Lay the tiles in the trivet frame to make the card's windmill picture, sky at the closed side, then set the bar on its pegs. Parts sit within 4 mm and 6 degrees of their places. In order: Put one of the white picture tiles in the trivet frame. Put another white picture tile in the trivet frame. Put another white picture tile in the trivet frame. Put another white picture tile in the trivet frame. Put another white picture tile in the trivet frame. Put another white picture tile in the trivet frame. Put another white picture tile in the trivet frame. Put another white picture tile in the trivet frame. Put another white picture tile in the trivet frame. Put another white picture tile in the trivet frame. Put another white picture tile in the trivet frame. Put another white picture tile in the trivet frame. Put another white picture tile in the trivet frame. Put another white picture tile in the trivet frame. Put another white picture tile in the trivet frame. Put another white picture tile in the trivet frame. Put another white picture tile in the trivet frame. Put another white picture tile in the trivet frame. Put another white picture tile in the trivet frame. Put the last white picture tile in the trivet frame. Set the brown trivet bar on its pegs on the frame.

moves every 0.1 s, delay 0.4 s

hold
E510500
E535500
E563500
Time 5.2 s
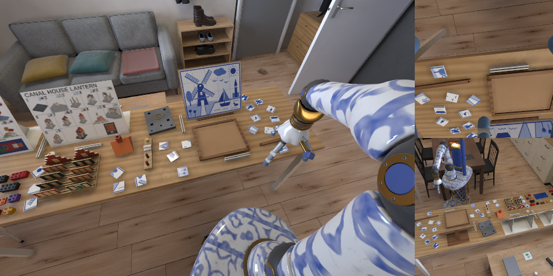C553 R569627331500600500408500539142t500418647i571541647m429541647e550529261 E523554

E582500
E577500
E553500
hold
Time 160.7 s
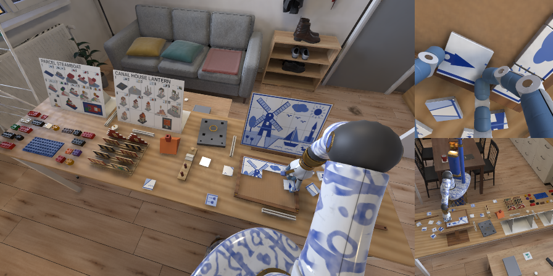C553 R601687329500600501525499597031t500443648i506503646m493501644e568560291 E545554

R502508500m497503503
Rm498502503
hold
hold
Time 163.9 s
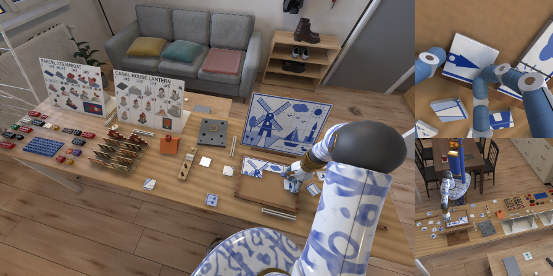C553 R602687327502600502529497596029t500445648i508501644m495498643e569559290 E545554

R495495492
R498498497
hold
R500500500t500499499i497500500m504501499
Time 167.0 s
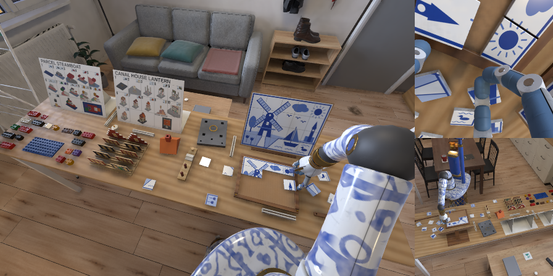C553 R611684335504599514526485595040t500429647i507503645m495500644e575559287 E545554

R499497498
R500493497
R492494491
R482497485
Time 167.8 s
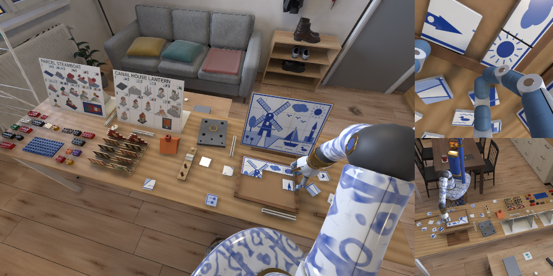C553 R606682333504599514526485595040t500429647i507503645m495500644e573556286 E545554

hold
hold
R499504502
R499508504
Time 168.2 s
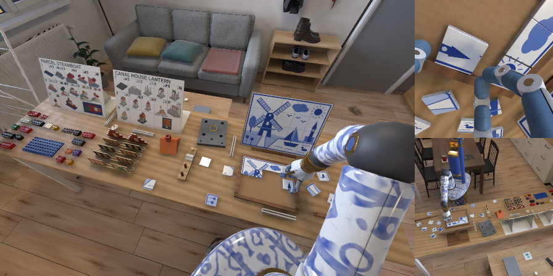C553 R600683330504599514526485595040t500429647i507503645m495500644e570553284 E545554

R499508503
R500506502
R501503505
R503501509
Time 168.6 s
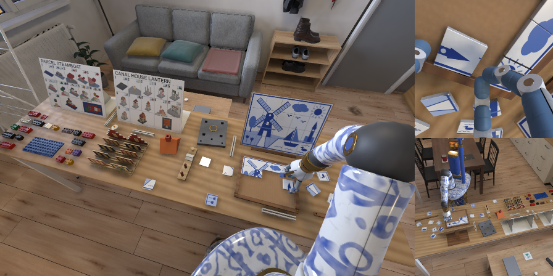C553 R600684330504599514526485595040t500429647i507503645m495500644e570554285 E545554

R504500512
R505500512t500499500
R505499510
R504499508
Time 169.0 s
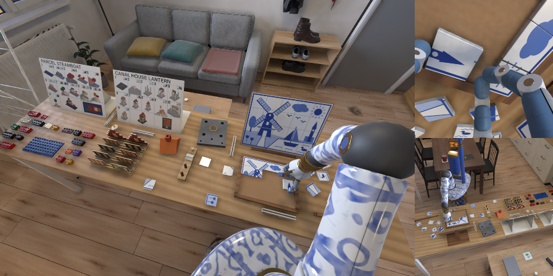C553 R600686333504599514526485596040t500429647i507503645m495500644e571557287 E545554

R502500506t500501500
R502500504
hold
Rt500501500
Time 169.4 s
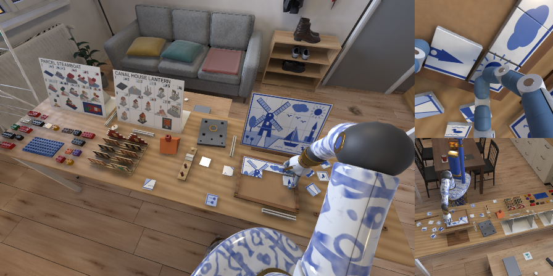C553 R602686337504599514526486596040t500428647i507503645m495500644e571559289 E545554

hold
hold
R499499497
R497498494
R493491495500499500500
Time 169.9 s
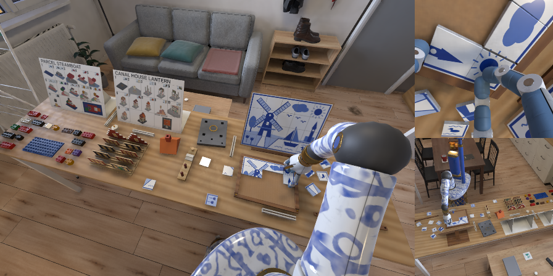C553 R603686338504599514526485595040t500428646i507503645m495500644e571559289 E545554

R487485498500496500500
R475487499499481500500
R464492499498466500500e495491493
R462497499497457500500e497494495
R463499500497453500500e500497497
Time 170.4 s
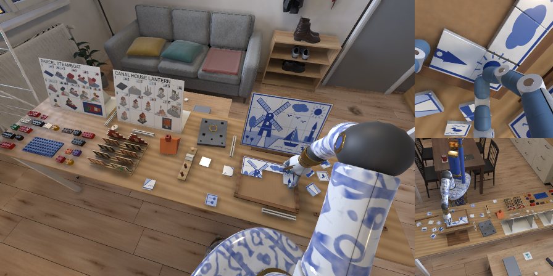C553 R601684337504599514525485596040t500429647i507503645m495500644e569556287 E545554

R465499500497452500500
R467499500498452499500
R469499499498452499500
R470500499498453499500
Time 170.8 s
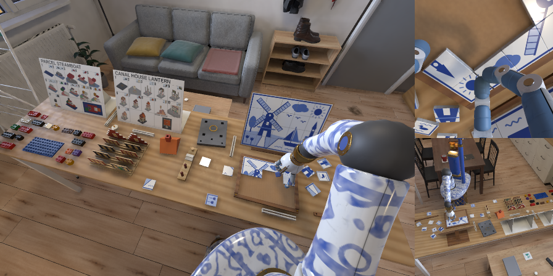C553 R588681336499599513483487598040t500429647i507503645m495500644e567553285 E545554

R470500500499453498500
R469500500499453498500
R469500499499453498500
R470500499500452498500e490502504
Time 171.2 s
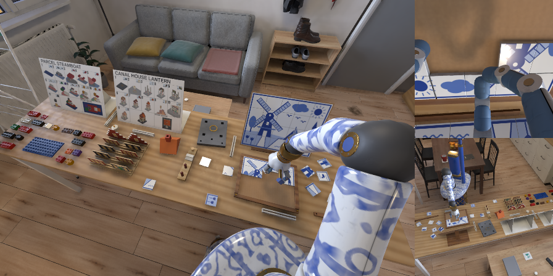C553 R574680336493600506423491563040t500429647i507503645m495500644e568553284 E545554

R469501500501452498500e489502504
R467501499501453498500
R466502499501453498500
R464503499501454498500
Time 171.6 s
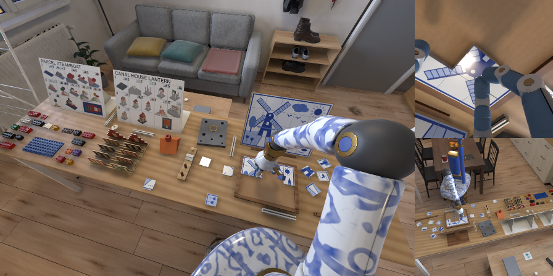C553 R560680336494600500400494498040t500429647i507503645m495500644e566554286 E545554

R465505499502458499500
R468507499502464499500
R476511499501476500500
R485513499501488500500
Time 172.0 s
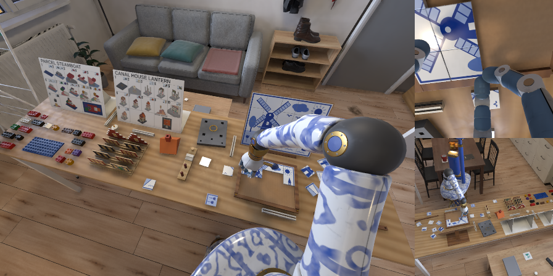C553 R547681336498600499426498433040t500429647i507503645m495500644e561554288 E545554

R494509499500495500500
R498503499500499500500
hold
hold
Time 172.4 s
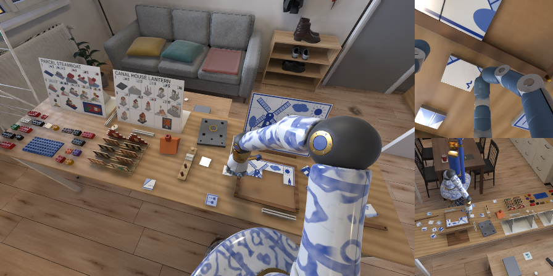C553 R534684335500600500469500405040t500429647i507503645m495500644e558557291 E545554

Ri502503501m498504501
hold
Ri503503501m498504501
Rm497503502
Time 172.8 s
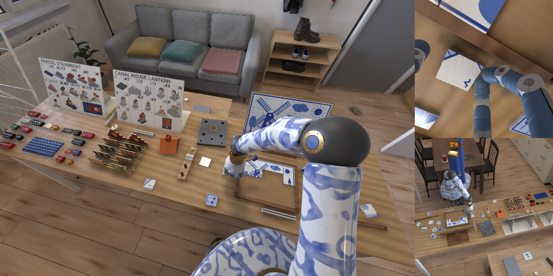C553 R532686335500600500473501404040t500429647i507503645m495500644e556559292 E545554

hold
Rm497501501
hold
Rm499500500
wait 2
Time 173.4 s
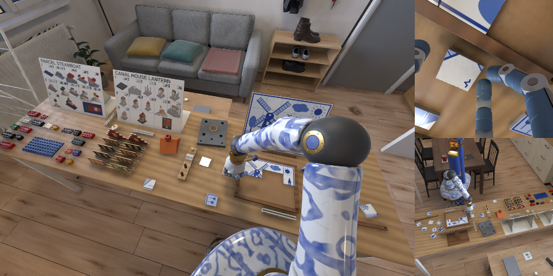C553 R532686335500600501473501404047t500429647i510506646m491506646e556559292 E545554

Ri498499500m502499500
hold
hold
Ri498499500m502499500
hold
Ri498499500
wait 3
Ri496498498m504498498
hold
Ri496498498m504498498
Ri496498498m504498498
hold
hold
Ri496499498m505499498
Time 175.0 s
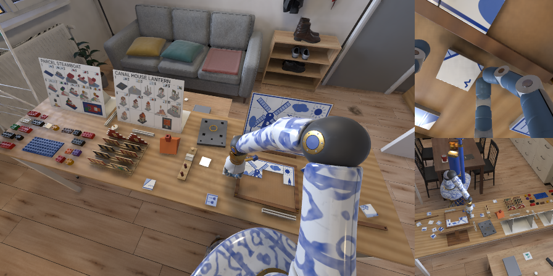C553 R532686335500600501473501404041t500429647i506503646m493503646e556559292 E545554

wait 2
R493502499
R486505498
R485506498
R489506499
R495508499
R498510500
R500508500
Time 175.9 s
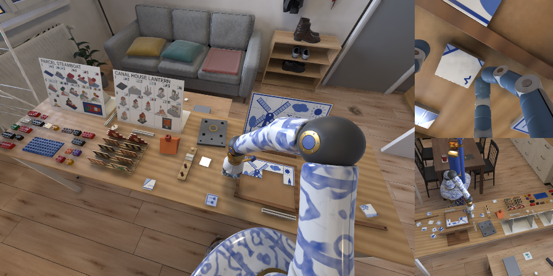C553 R528688335500600500473501404040t500429647i506502646m494502646e553560293 E545554

R500504500
hold
R500500500
hold
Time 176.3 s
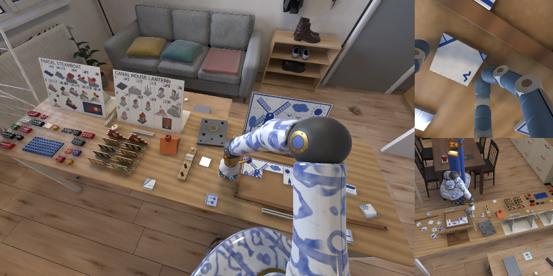C553 R526691335500600500473501404040t500429647i506502646m494502646e552562295 E545554

hold
Rt500507501
hold
Rt500507501
Rt500507501
Rt500507501
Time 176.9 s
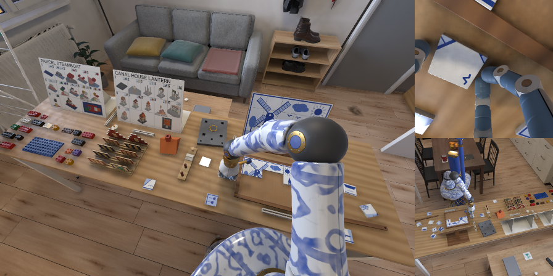C553 R526692335500600501473501404039t500431647i506502646m494502646e552562295 E545554

Rt500507501
Rt500507501m504499498
Rt500507500
hold
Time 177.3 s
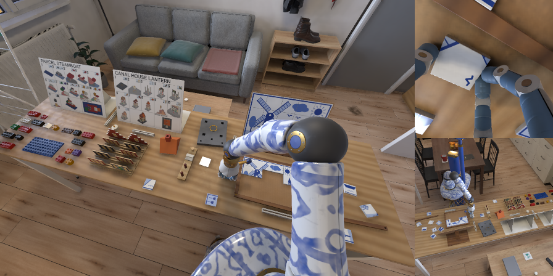C553 R526692335500600501473501404033t500439648i506502646m494502646e552562295 E545554

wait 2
R505491499
R513480499
R530474498
R544474498500502500500
R547482498500513500500
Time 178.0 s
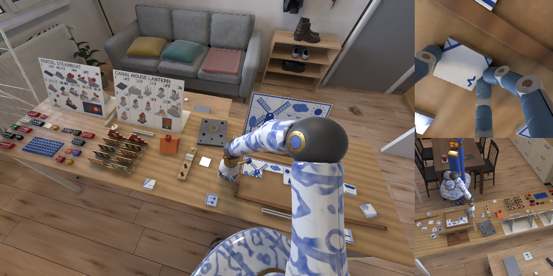C553 R526692334500600500473501404033t500441648i506504646m494504646e552561295 E545554

R542491498500527500500e513490488
R531497499500539500500e501493494
R522499499500545500500e495496497
R516499499500548500500e492497499
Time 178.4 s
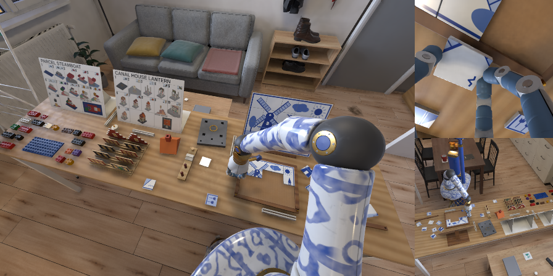C553 R537683334500600501472501404033t500442648i506504646m494504646e560555289 E545554

R515499499500549500500e491498499
R514500500500548500500e490498500
R514500500500548500500
R513500500500549500500
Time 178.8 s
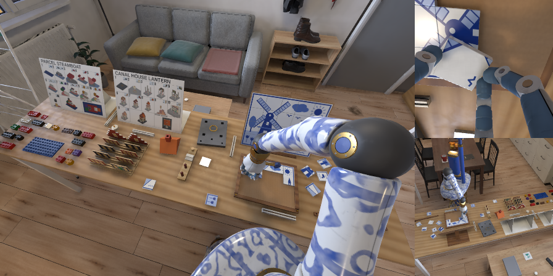C553 R552680333500600501422501437033t500442648i506504646m494504646e562552285 E545554

R513500499500549500500
R513500499500548500500
R513500499500548500500
R514501499500548500500
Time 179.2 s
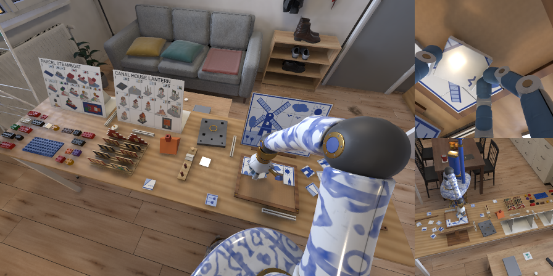C553 R558680333500600500400500496033t500442648i506504646m494504646e559551285 E545554

R515501499500549500500
R515502499500549500500e490504504
R515502499500547500500e490505505
R515503500500543500500
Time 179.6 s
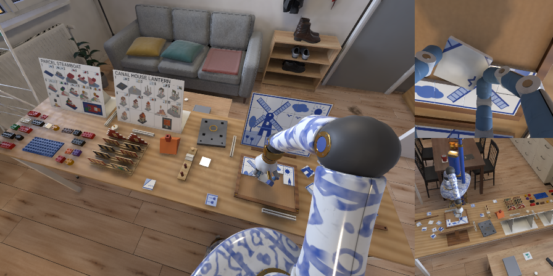C553 R564681332500600500428500570033t500442648i506504646m494504646e556552286 E545554

R514504500500537500500
R512507502500527500500
R509510503500516500500
R505507502500507500500
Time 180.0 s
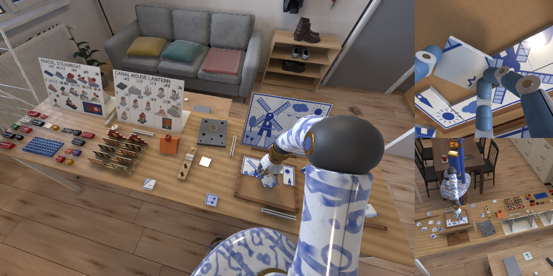C553 R570681332500600499483501599033t500442648i506504646m494504646e553553287 E545554

R502502501
hold
hold
R501502503
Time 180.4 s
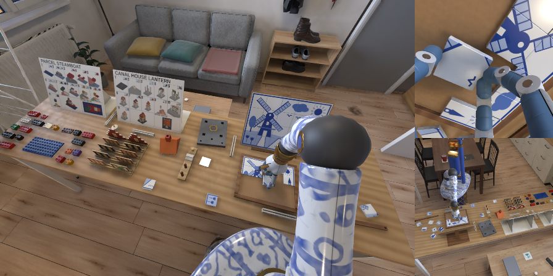C553 R575685333499600499526501596033t500442648i506504646m494504646e553557291 E545554

R502504506
R502505507
R502505506
R501505504501500499500
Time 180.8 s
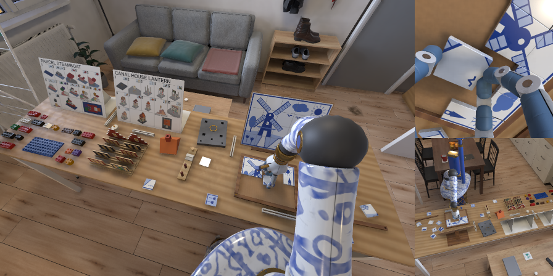C553 R575685333500600499527501596033t500442648i506504646m494504646e553557291 E545554

R499505502
R498503501
R497502501
R498502500
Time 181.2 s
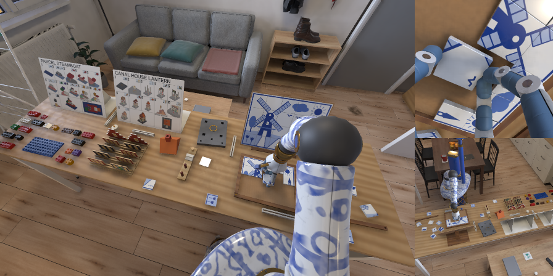C553 R576687336500600499527501596033t500442648i506504646m494504646e553560293 E545554

R499502500
R500502500
R500501500
Rt500503501
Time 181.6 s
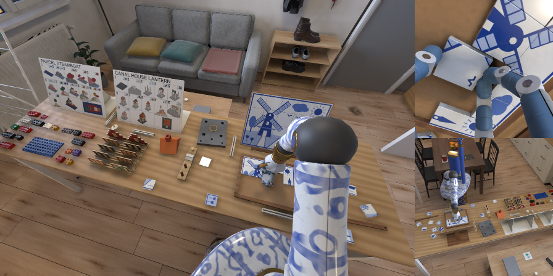C553 R575689337500600500527500596033t500442648i506504646m494504646e553561294 E545554

hold
Rt500495499
Rt500494499
Rt500494499
Rt500494499
Rt500495499
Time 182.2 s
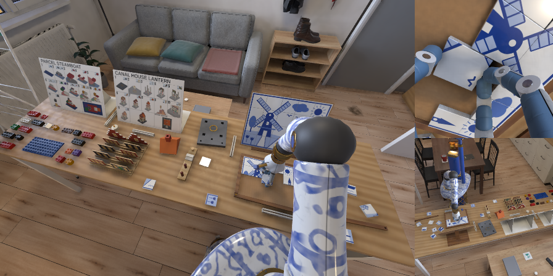C553 R575689337500600500527500596033t500441648i506504646m494504646e553561294 E545554

hold
Rt500498500
hold
Rt500499500
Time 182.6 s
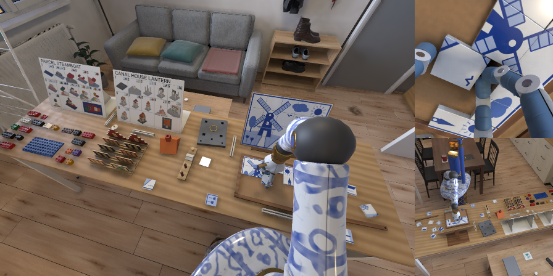C553 R575689337500600500527500596037t500434647i506503646m494502646e553561294 E545554

Rt500498500
hold
Rt500499500
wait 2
R501497499504500499500
R502493499508500498500
R502491501510500498500
R503492505509500498500
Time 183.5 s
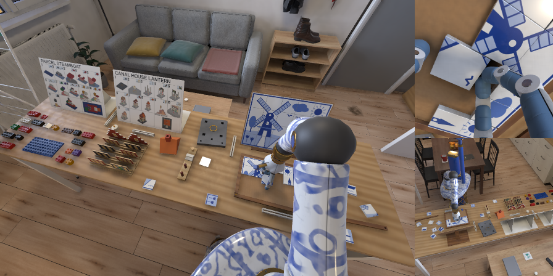C553 R575689337500600500527500596041t500429647i506503646m494502646e553561294 E545554

R503496510506500498500
R504499513
R503500514
R503500512
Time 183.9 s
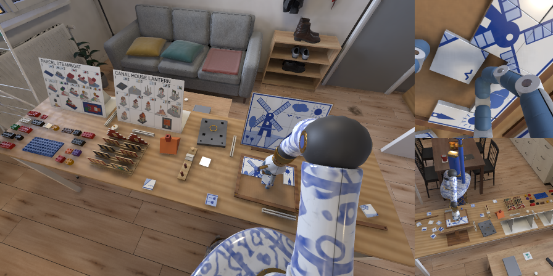C553 R576687337503599511526488596041t500429647i506502646m494502646e554557291 E545554

R502499509
R501500506
R500500503
hold
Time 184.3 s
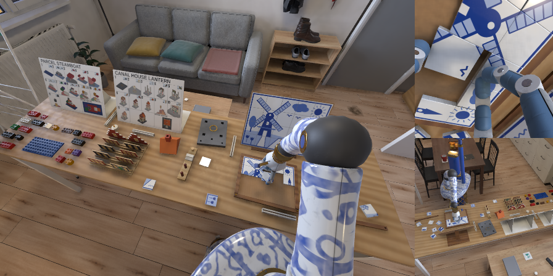C553 R578686343504599514526485595041t500429647i506502646m494502646e555558291 E545554

hold
hold
R499499497
R499498493t500499500
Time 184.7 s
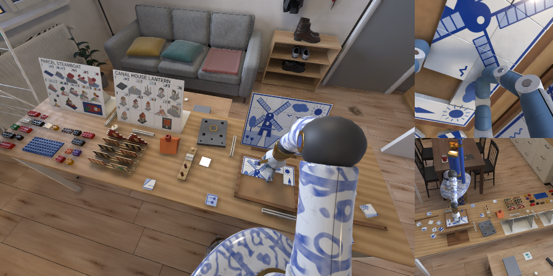C553 R578686345504599514526485595041t500428647i506502646m494502646e555558292 E545554

R504491492t500500501
R513485490499498500500t500501500
R530486482498490501500t500501500
R546492473497480501500
R556497468496472500500
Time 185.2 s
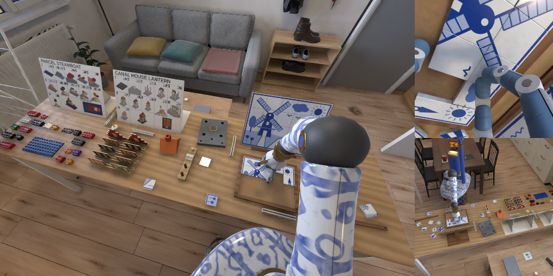C553 R578685343504599515526485595041t500428647i506502646m494502646e555557291 E545554

R558498466495467500500e546500483
R558499466495465499500
R559500465495463498500
R559501466495463498500
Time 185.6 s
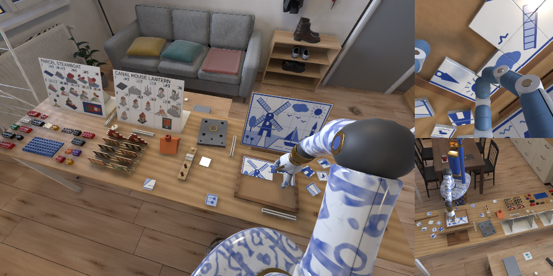C553 R595680332501599512500488599040t500429647i506502646m494502646e570553283 E545554

R557502466495466497500
R551505469496472497500
R543508474497478497500
R530512482499486498500
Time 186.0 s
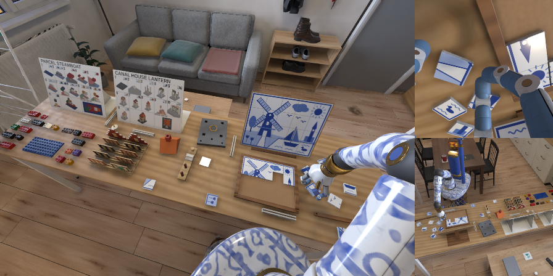C553 R617680319498600505455494589040t500429647i506502646m494502646e584554277 E545554

R517513490500493499500
R507508496
R501503499
hold
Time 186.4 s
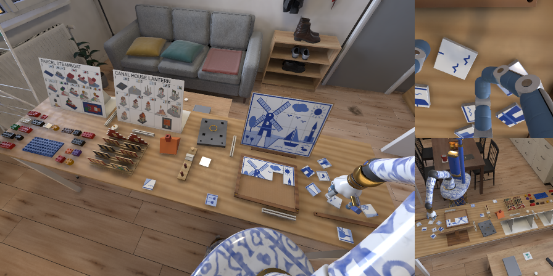C553 R637683307500600500425500566040t500429647i506502646m494502646e597558270 E545554

hold
R499503507
R497506513499500499500
R497507514
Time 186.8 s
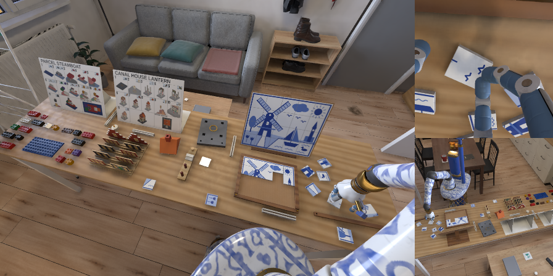C553 R640686305501600500422500563040t500429647i506502646m494502646e601561269 E545554

R498507509
R500509504
R500510501
R500508500
